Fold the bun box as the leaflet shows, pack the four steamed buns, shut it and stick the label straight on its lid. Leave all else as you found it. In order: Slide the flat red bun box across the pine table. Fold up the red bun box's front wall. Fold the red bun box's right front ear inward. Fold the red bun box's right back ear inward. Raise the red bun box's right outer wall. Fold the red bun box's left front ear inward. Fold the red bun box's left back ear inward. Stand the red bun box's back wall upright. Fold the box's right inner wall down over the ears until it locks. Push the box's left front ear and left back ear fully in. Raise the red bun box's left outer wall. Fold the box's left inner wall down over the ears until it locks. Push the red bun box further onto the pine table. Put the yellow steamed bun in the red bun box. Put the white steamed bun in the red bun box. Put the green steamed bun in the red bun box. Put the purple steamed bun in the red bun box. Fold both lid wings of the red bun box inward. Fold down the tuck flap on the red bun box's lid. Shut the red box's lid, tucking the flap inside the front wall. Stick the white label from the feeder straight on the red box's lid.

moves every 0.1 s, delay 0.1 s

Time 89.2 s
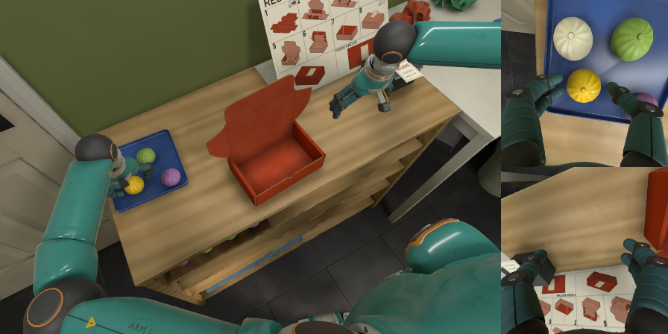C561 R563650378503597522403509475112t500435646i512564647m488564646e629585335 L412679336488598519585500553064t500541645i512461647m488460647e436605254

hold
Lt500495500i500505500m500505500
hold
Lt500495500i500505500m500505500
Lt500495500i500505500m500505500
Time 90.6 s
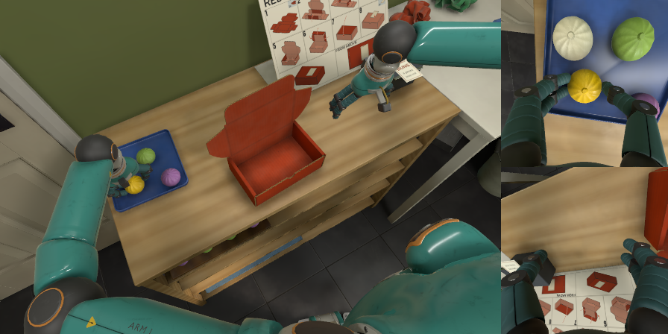C561 R563651378503597522403509475112t500435646i512564647m488564646e629585335 L412679337488598519585500553044t500532646i512472647m488469647e436606254

hold
Lt500495499m500505499
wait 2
L500485500
L501471500
L503468499t500496499i500504499m500505499
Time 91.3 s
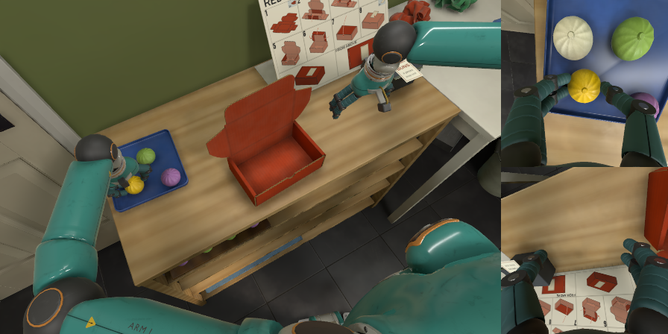C561 R563651378503597522403509475112t500435646i512564647m488564646e629585335 L412677336488598519585500553041t500530645i512474646m488470647e436604254

L509476496500499501500t500497500i500504500m500503500
L522482490501499501500t500499501i500502501
L536485485502500502500t500497501i500503501m500504501
L530491487t500496501i500504501
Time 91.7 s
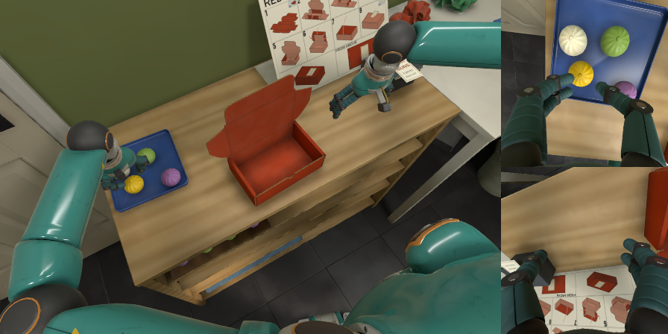C561 R563651378503597522403509475112t500435646i512564647m488564646e629585335 L417666335487597520584501554032t500525645i512477646m488475646e434596250

L513497494t500495500i500505500m500504500
Lt500495500i500505500m500505500
Lt500495500i500506500m500505500
Lt500495500i500505500m500505500
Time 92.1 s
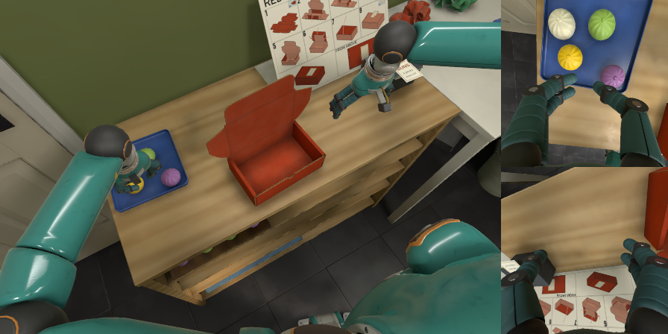C561 R563651378503597522403509475112t500435646i512564647m488564646e629585335 L425663332485597521585501553023t500520645i512482647m488479647e433591246

Lt500495500i500505500m500505500
Lt500495500i500506500m500505500
Lt500495500i500505500m500505500
Lt500495500i500506500m500505500
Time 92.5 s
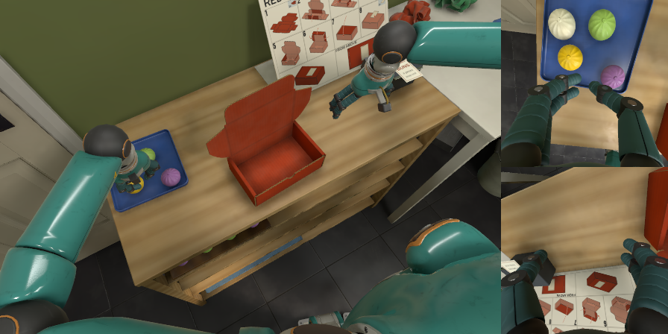C561 R563651377503597522403509475112t500435646i512564647m488564646e629585335 L425663332486597521585501553010t500514646i512488647m488485647e433592246

Lt500495500i500506500m500505500
L497501501t500507500i500491500m500494500
L489503505498500499500t500517500i500481500m500484500
L483504508497500498500t500525500i500474500m500476500
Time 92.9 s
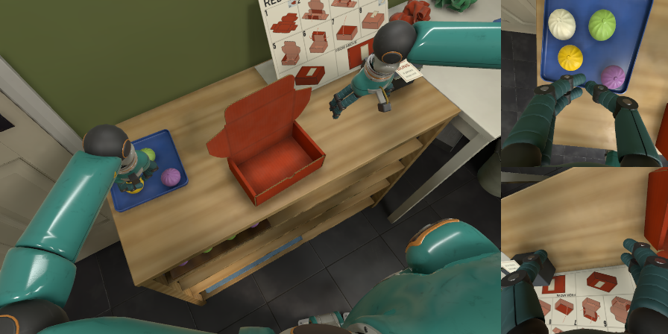C561 R563651378503597522403509475112t500435646i512564647m488564646e629585335 L424663332486597521585501553003t500511646i512492647m488489647e433592246

L481505509497500497500t500524500i500475500m500476500
L481505509497500497500
L481505508496500498500
L484504507497500498500
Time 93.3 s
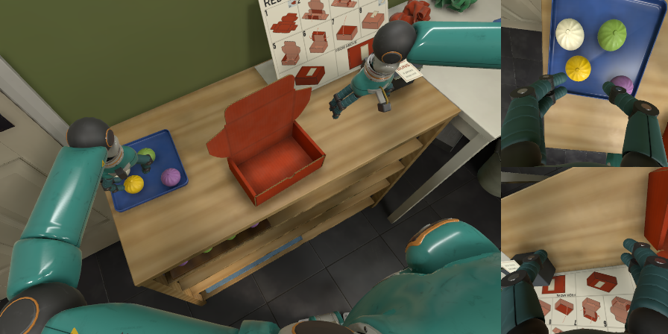C561 R563651378503597522403509475112t500435646i512564647m488564646e629585335 L416666336490598515585500553060t500539646i512463647m488462647e435599254

L491502504
hold
hold
hold
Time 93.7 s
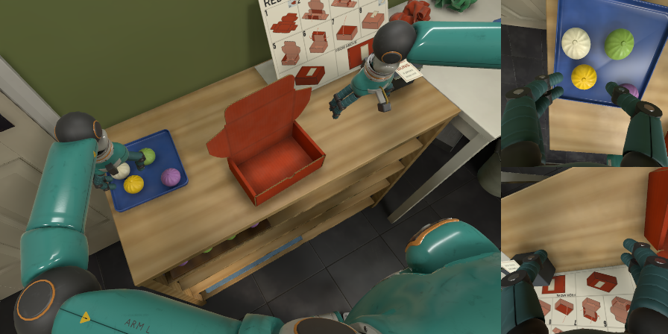C561 R563651378503597522403509475112t500435646i512564647m488564646e629585335 L412667337492599514585499553063t500541646i512461647m488460647e436600256

hold
L500516500
L500531501
L500532500499500500500
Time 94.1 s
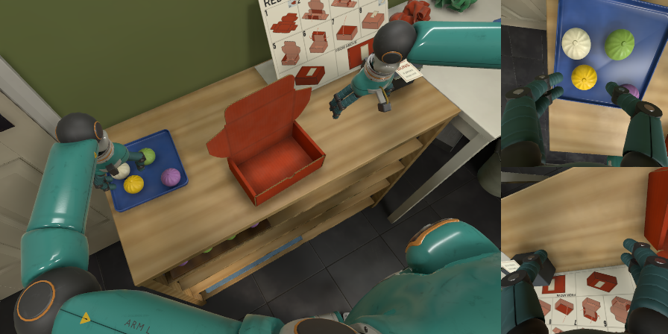C561 R563651378503597522403509475112t500435646i512564647m488564646e629585335 L412671337492599513585500553063t500541646i512461647m488460647e436604257

L499522501
L500514500
L500509500
L500505500
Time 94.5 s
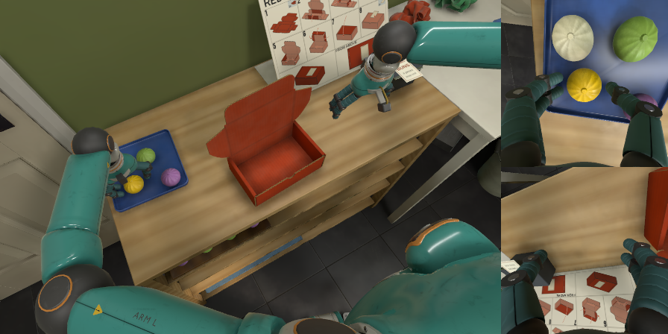C561 R563651378503597522403509475112t500435646i512564647m488564646e629585335 L412679337492599513585500553063t500541646i512461647m488460647e437607258

hold
hold
hold
L500502500t500499500i500501500m500500501
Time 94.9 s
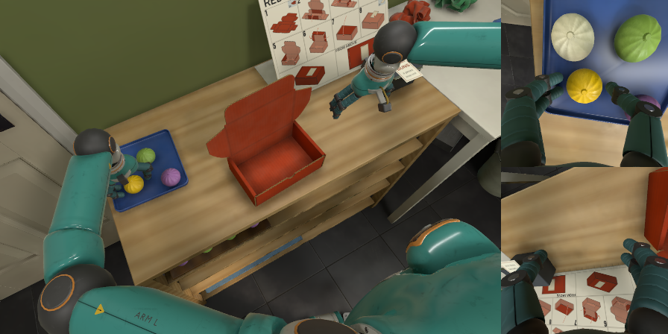C561 R563651377503597522403509475112t500435646i512564647m488564646e629585335 L412680337491599512585501553063t500541646i512461647m488460646e437607258

L500501500t500496499i500503499m500503500
L500500500t500494499i500505499m500504500
Lt500494500m500505500
Lt500495500i500504500m500506500
R500500500 Lt500495500i500504500m500506500
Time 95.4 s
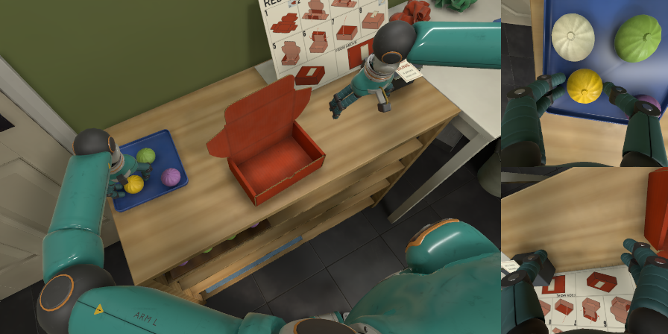C561 R563651378503597522403509475112t500435646i512564647m488564646e629585335 L412680337491599513585501553054t500535645i512465646m488463646e437607258

Lt500496500i500505500m500506500
Lt500496500i500505500m500505500
Lt500495500i500505500m500505500
Lt500495499m500505500
Lt500494499
Li500505499m500506499
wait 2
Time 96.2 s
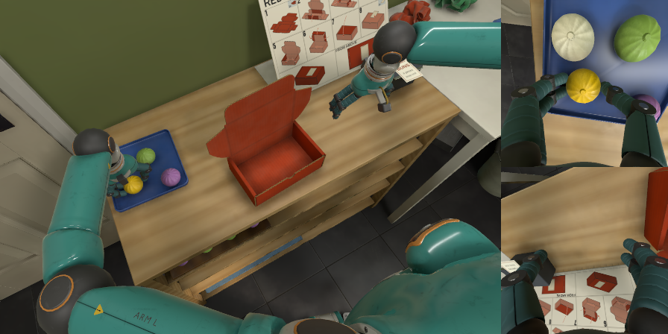C561 R563651377503597522403509475112t500435646i512564647m488564646e629585335 L412680337491599513585501553045t500531645i512469646m488468647e437607258

L501486500
L501471500
L503467499
L509475496501500500500
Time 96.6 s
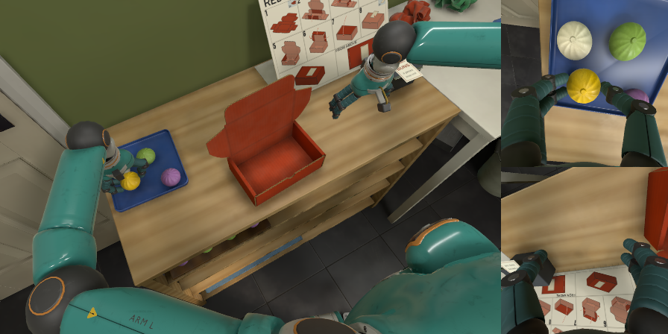C561 R563651378503597522403509475112t500435646i512564647m488564646e629585335 L413672337492599513585500553044t500531645i512470646m488469646e436604257

L522481490502500502500
L536483484502500503500
L545486481502500503500
L549489481502500502500
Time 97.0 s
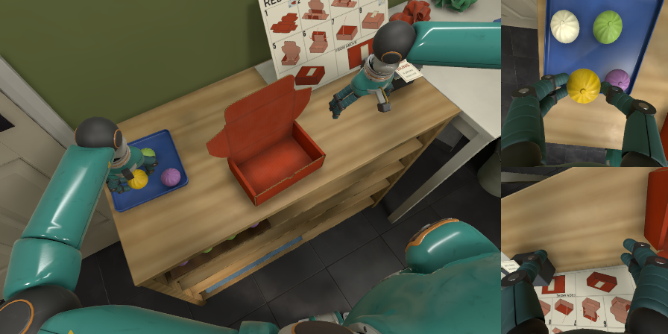C561 R563651378503597522403509475112t500435646i512564647m488564646e629585335 L424663332488598516585502553044t500531645i512470646m488469646e434595250

L551492482503499502500
L551493483503499503500
L551494485503500503500
L551494488503500503500
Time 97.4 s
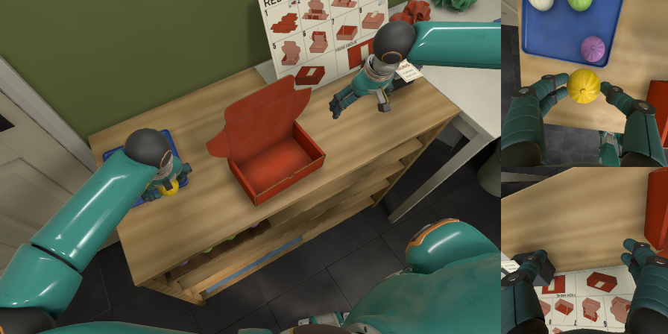C561 R563651378503597522403509475112t500435646i512564647m488564646e629585335 L446660326483596520584504554044t500531645i512470646m488469646e434586244

L552495492503500503500
L552496497503499503500
L550498508503499503500
L548499518503500502500
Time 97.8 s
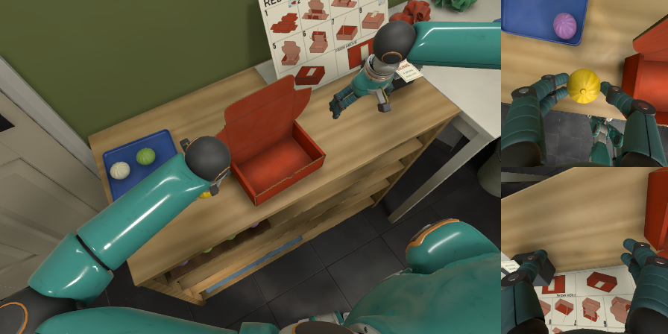C561 R563651377503597522403509475112t500435646i512564647m488564646e629585335 L471657325477594525583506555044t500531645i512470646m488469646e435598254

L545500527503500502500
L542501532502499502500
L541503535502499502500e531520552
L538503535502500502500e530508547
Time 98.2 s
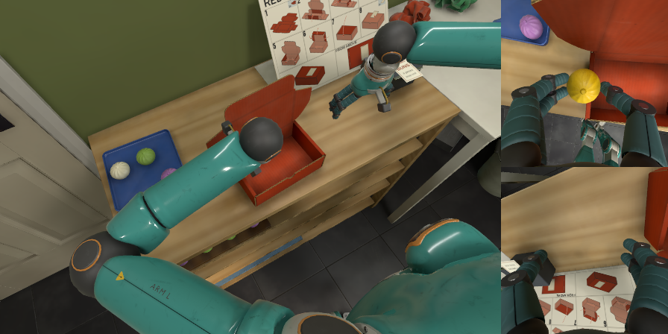C561 R563651378503597522403509475112t500435646i512564647m488564646e629585335 L489658339474593527583507556044t500531645i512470646m488469646e446612277

L530504530502500501500e526505536
L522509523e520501524
L510523515501500500500e511501511
L501536507e504509500
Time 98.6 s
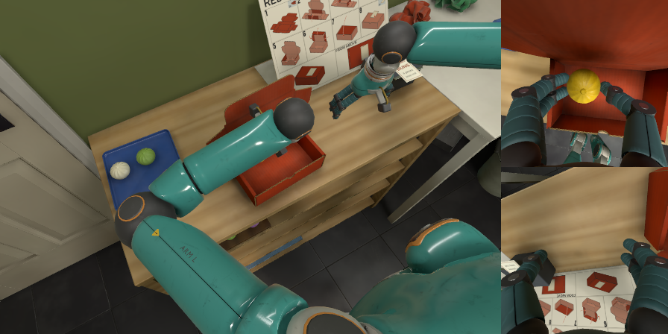C561 R563650378503597522403509475112t500435646i512564647m488564646e629585335 L499661349472592529583507556044t500531645i512470646m488469646e453613288

L498541502
L499534501
L500524501
L500517499i500503500m500503500
